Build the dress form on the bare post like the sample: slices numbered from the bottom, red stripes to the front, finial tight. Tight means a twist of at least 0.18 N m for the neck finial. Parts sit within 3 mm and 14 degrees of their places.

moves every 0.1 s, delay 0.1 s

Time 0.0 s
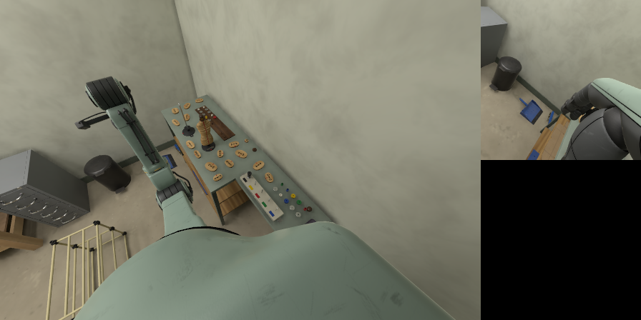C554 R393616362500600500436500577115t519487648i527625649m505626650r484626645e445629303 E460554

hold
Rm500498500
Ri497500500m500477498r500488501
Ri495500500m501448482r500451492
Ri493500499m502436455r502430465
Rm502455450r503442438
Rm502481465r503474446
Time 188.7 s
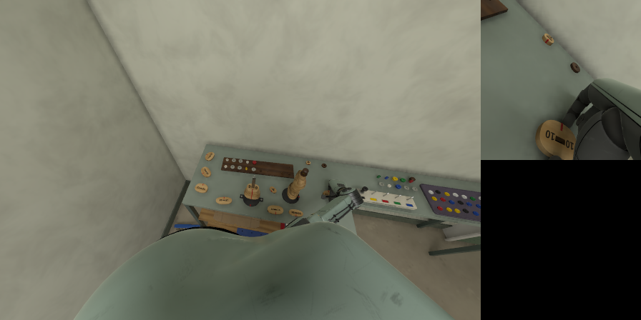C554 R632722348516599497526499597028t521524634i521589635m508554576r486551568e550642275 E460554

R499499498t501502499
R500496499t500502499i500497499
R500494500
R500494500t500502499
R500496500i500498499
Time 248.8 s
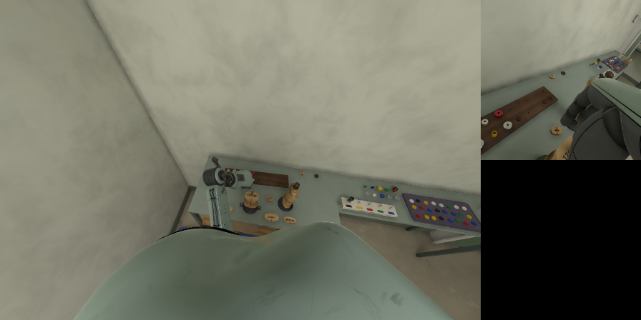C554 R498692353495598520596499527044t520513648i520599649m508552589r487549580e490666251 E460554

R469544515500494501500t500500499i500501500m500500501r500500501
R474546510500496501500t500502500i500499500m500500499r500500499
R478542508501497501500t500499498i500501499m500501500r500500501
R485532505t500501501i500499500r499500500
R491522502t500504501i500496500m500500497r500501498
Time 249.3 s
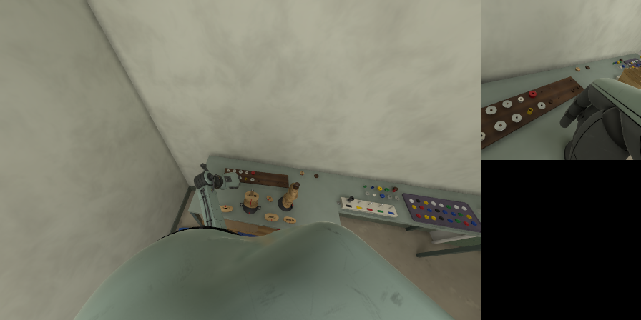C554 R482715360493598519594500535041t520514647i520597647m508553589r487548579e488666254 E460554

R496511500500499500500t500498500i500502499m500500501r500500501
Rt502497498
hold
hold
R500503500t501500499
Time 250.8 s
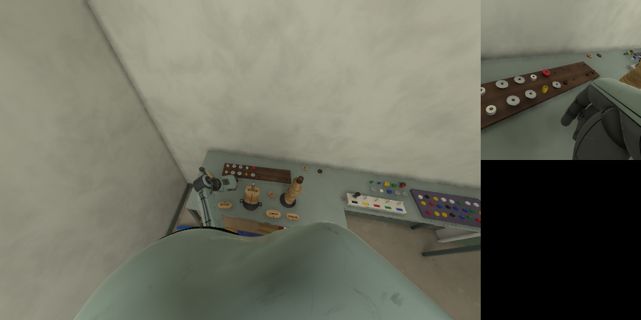C554 R481718361493598519593500536043t518513645i520600647m508553590r486548580e488666254 E460554

hold
hold
hold
R492502504500499500500
R482504509500497500500
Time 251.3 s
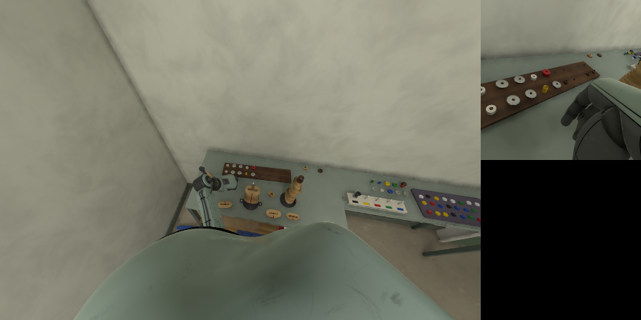C554 R479719361493598519593500536044t518513646i520600647m508553590r486548580e487666255 E460554

R470507516500494500500
R460509522499492500500
R454510524499491500500
R452510525499490500500
R456511524499490500500
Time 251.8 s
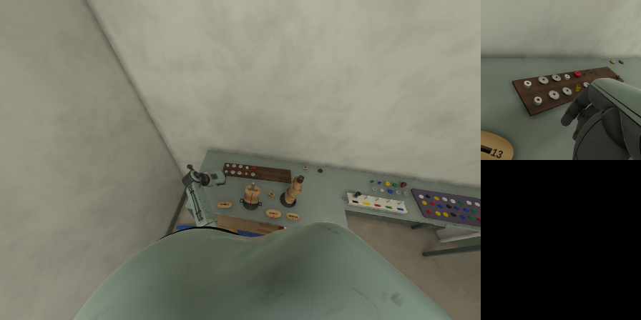C554 R458724372491598516587500550044t518513646i520600647m508553590r486548580e478662268 E460554

R462512523500491500500
R475511519500493501500
R487509514500495501500
R495505508
hold
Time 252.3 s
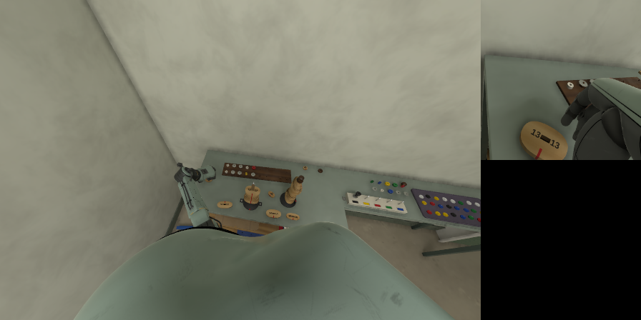C554 R445729381490598514581500559044t518513646i520600647m508553590r486548580e471657278 E460554

hold
hold
R500507505t502500499i500498497
R499514510t502503496i500497497
R500516508t501503501i500496499m500500499r500500499
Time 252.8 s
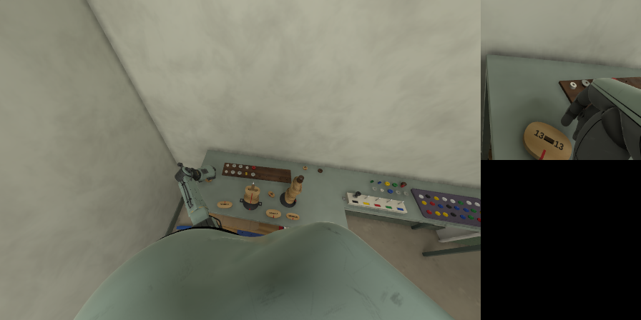C554 R445732384489598515581500559042t520514644i520597644m508553590r486548580e470655281 E460554

R501515503t500501499i500500498m500499500
R500509500t500501499i500499500
Rt501505497i500497499m500500498r500500498
Rt500507498i500494500m500499496r500500496
Rt500506499
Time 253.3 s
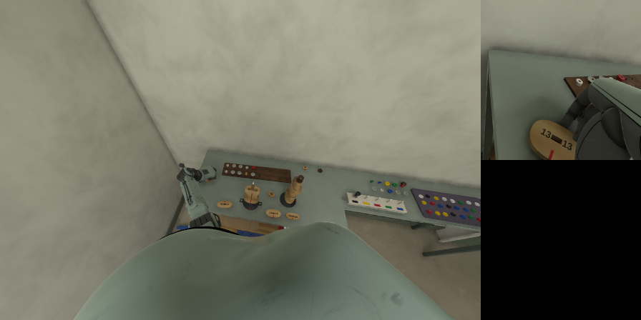C554 R445735385488598514581501559035t520518642i520593643m508552587r486548577e469654283 E460554

Rt500502500i500499500m500500496r500500496
R501506499t500503500i500499500m500500496r500500497
R501508499t500504500i500498499m500500496r500500497
R501511500m500500496r500501497
R501513500t501505500m500500496r500501497
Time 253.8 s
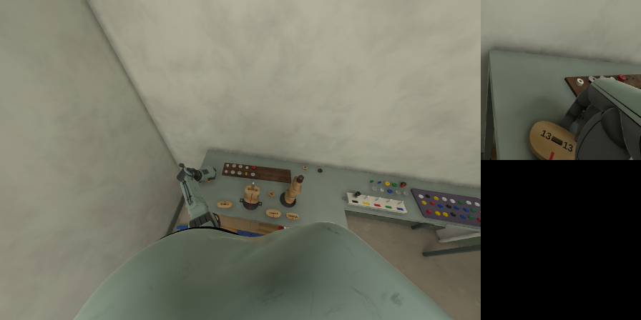C554 R444736386488598515580501559033t519519641i520590642m508552581r486549572e469654285 E460554

R501514500t501505499i500499499m500500496r500501497
Rm500501497r500501497
Rr500501498
R501512499t501505500i500499499m500502498r500502498
Rt501505500
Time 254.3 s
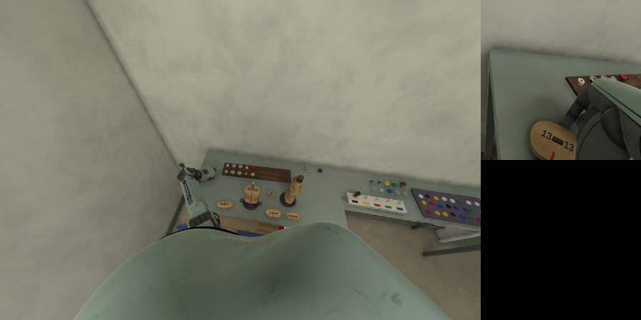C554 R444736386488598515581501559032t519520639i520589641m508553577r486551568e468654285 E460554

R501510499
R501508499t501505500i500498499
R501506499
R501503499t501505499i500498499
R501500499i500498499
R501498499
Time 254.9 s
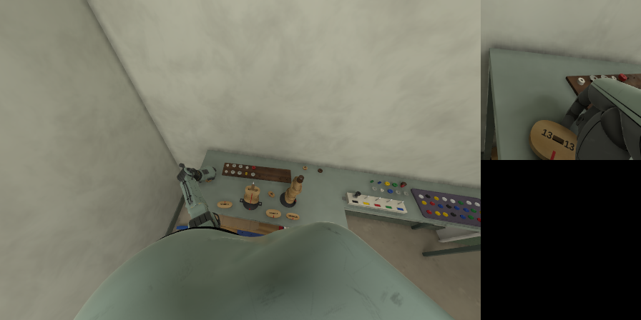C554 R445736385488598514581501559032t520521638i520590639m508554576r486552567e469654284 E460554

R500496500
R500496500t500503499i500497499
hold
hold
Ri500497498
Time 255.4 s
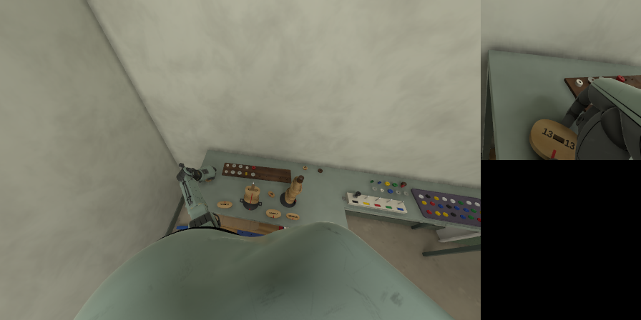C554 R445735385489598515581500559031t520522637i520590639m508554576r486552567e469654283 E460554

R501499499
R504493497500499500500t500503499
R508488495500498500500
R517486490500495500500
R526485485500492500500i501497499
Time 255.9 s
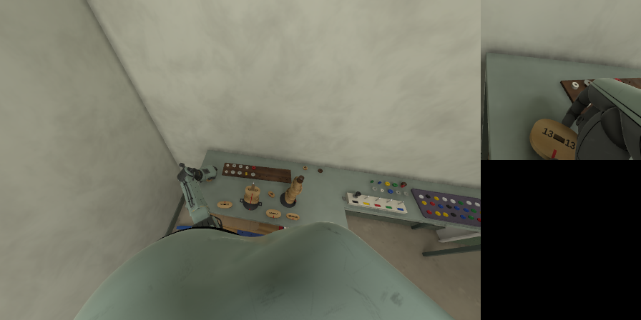C554 R449731382489598514578500562031t520522636i521590638m508554576r486552567e474658277 E460554

R532483481500491500500t501503499
R534481479500490500500
R536479478500489500500
R539477477500489500500t500503499i500496499
R539477477500489500500
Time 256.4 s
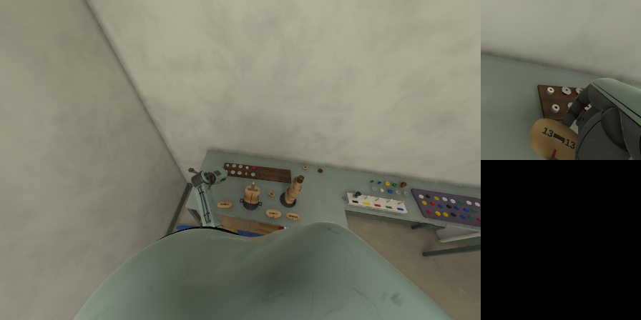C554 R468720371486598512564500576031t520522636i521590637m508554576r486552567e487665257 E460554

R536479479500489500500
R528483484500491500500t500504499
R519489489500494499500
R510495494
R504498498
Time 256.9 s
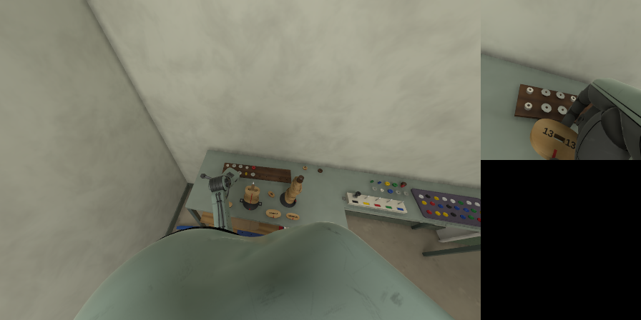C554 R481712363485598510553500585031t520522636i521590637m508554576r486552567e492667245 E460554

R501500499500500500500
hold
hold
R499497501
R499491501e500491501
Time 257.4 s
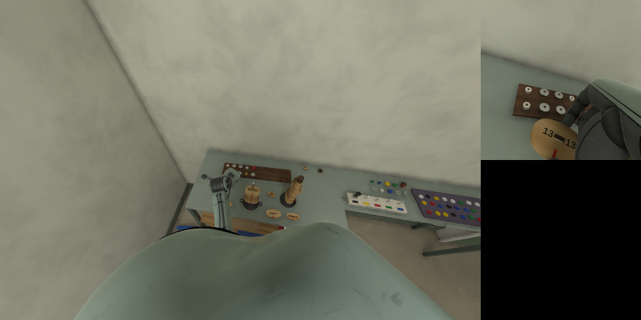C554 R481711363485598510553500585031t520522635i521590637m508554576r486552567e492667245 E460554

R500482500e500482500
R500476500e500478500
R500475499e500479501
R500477500e500480501
R500481500e500480500
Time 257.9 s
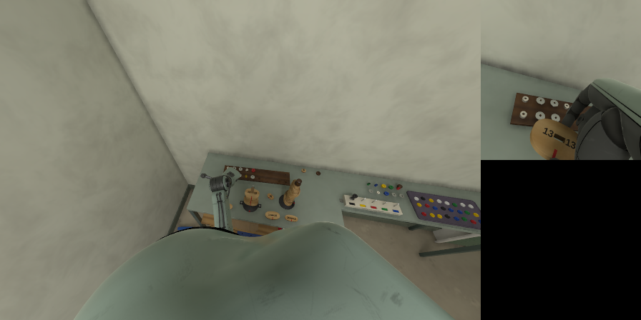C554 R481710363485598510553500585031t520522635i521590637m508554576r486552567e492667245 E460554

R500483500e500480500
R500488500e500481499
hold
hold
hold
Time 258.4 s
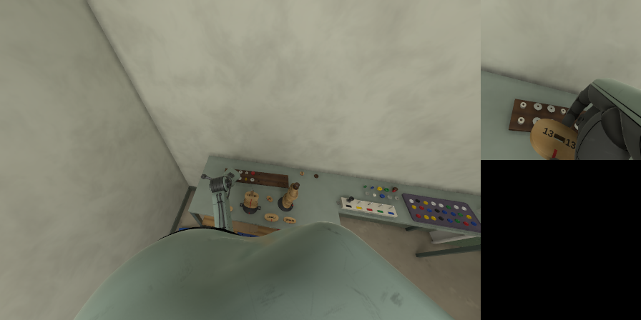C554 R481712363485598510553500585031t520522635i521590637m508554576r486552567e492667245 E460554

hold
hold
R506493496500498500500
R513486492500496500500
R521478488500494500500
R527471485500492500500
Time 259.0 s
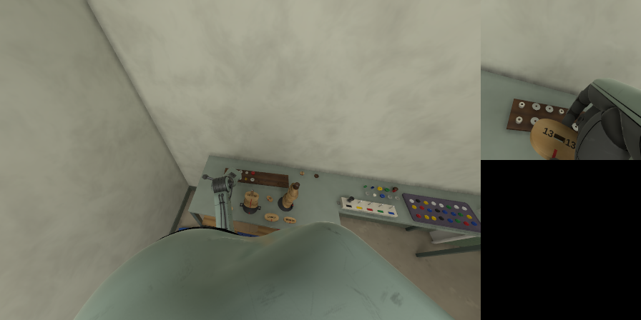C554 R485708361484598509549500587031t520522635i521590637m508554576r486552567e493667242 E460554

R532466482500490500500
R533464481500489500500
R535465479499488500500
R536469478499488500500
R537482478499489500500
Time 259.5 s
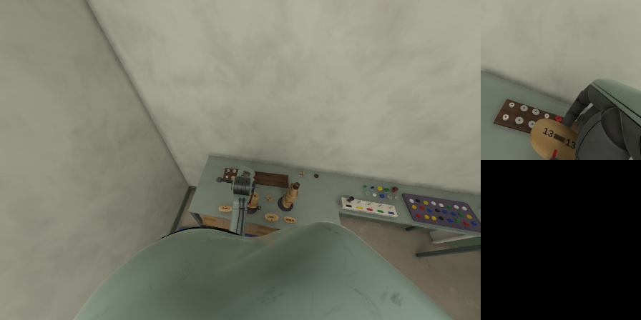C554 R503689350482598506531500595031t520522635i521590637m508554576r486552567e493667239 E460554

R535496479499490500500
R527504484499493500500
R517505490500496499500
R508504495
hold
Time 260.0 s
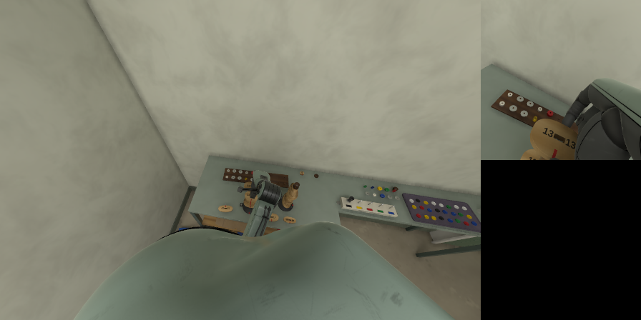C554 R517688341482598504517499598031t520522635i521590637m508554576r486552567e492667238 E460554

hold
hold
R499501501499502500500
R497502502499504500500
R498504502
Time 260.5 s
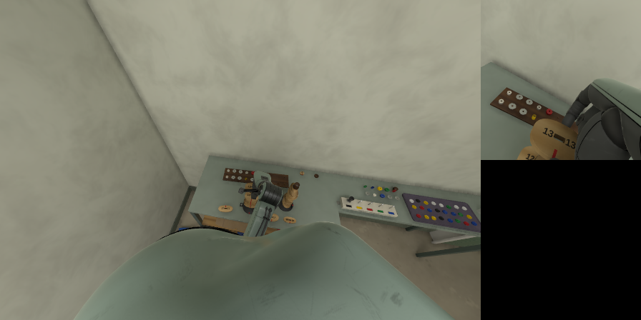C554 R517688342482598503520500598031t520522635i521590637m508554576r486552567e492667238 E460554

R499505501
R500504499
R500503497
R500505497
R500507498
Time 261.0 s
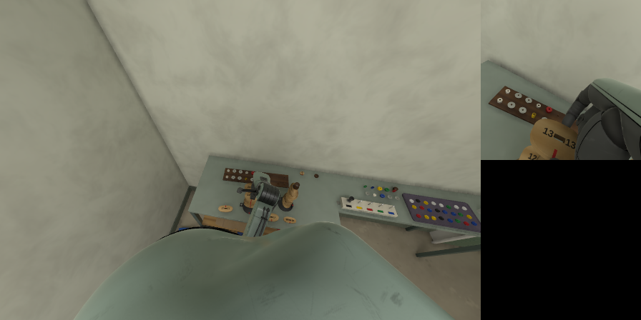C554 R517691341483598503521500598031t520522635i521590637m508554576r486552567e492667236 E460554

R501508499
R501509500t500503499i501496499
R501506501
R501504503
R501505503i500497499
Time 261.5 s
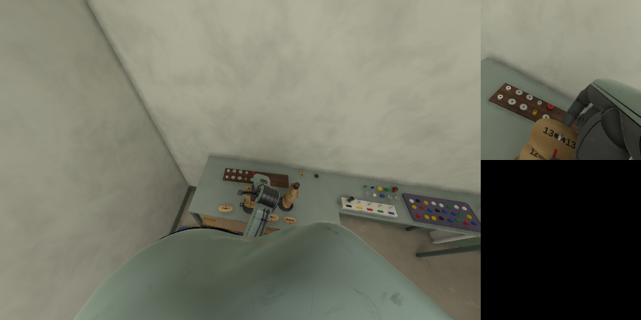C554 R517694341482598503521501598031t520522635i521590637m508554576r486552567e491667236 E460554

R500509501
R500517499501500501500
R500524499501500502500
R500525499t501504499
R500523499i501497499
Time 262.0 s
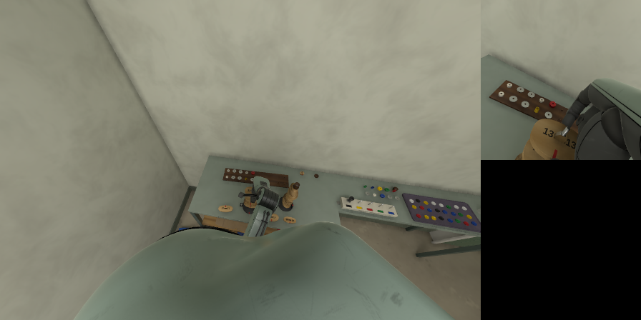C554 R517703342481598504521500598031t519521635i521590637m508554576r486552567e490667233 E460554

R500519499
R500514499
R500508500
hold
hold
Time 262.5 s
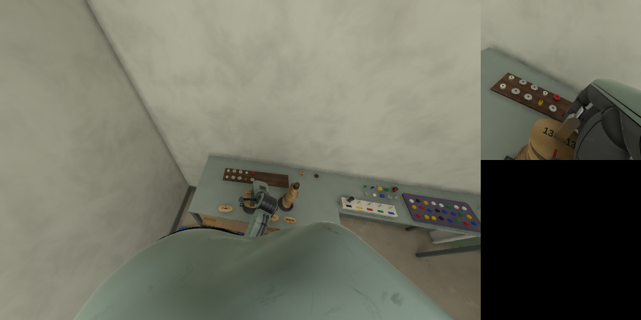C554 R517711341481598504521500598031t520522634i521590636m508554576r486552567e490667232 E460554

hold
hold
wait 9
Rt500503499i500497499
R500499500t500501500i500499500
R500498500t500500501i500500501
